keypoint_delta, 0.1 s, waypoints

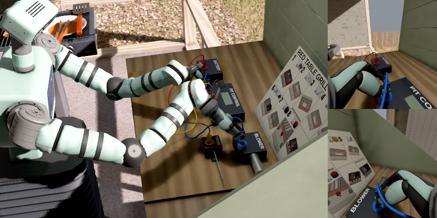R 179 949 1116, 70 71 9, 13 0 -99, 4, tips 13 28 104, 14 52 105, 5 38 53. L 93 952 1438, 69 71 9, 13 1 -99, 4, tips 13 -27 104, 13 -51 105, 6 -38 53. Base. Camera 1936, -5 60 80, 100 8 0

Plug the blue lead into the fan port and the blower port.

R500504501502499495501499504t501508498i501492498m500500500 L501503499497501505499501496t501494498i501507498m500500500 B500499500
